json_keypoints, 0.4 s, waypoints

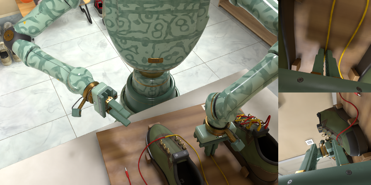R 479 -113 146, 68 73 -8, -9 -3 -100, 34. L 531 150 35, 6 2 -100, 28 -96 0, 6. Base. Camera 1004 -91 862, -66 2 -75, 3 100 1
{"right": {"points": [397.4, -200.6, 155.6, 481.7, -112.7, 172.6, 476.7, -114.0, 119.0]}, "left": {"points": [523.5, 147.5, 154.4, 534.5, 137.3, 34.6, 527.1, 162.3, 34.6]}, "base": [0.0, 0.0, 0.000]}

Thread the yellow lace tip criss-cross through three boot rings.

{"right": {"points": [397.5, -200.5, 155.5, 481.8, -112.6, 172.5, 476.8, -114.0, 118.9]}, "left": {"points": [510.2, 143.6, 191.8, 522.4, 135.2, 72.3, 515.2, 153.9, 72.0]}}
